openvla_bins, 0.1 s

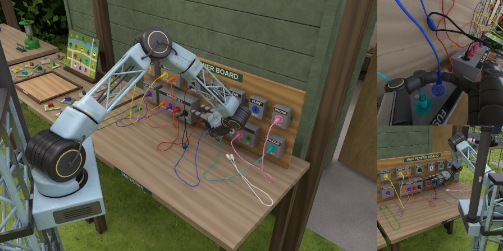R 95 9 1599, -42 16 89, -48 -88 -6, 6, tips 0 -17 157, 30 106 172, 0 12 161, -30 105 172. Base. Camera 985, 1 -84 -54

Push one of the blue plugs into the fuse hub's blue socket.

128 128 128 128 128 128 0 128 128 128 128 128 128 128 128 128 128 128 128 128 128 128
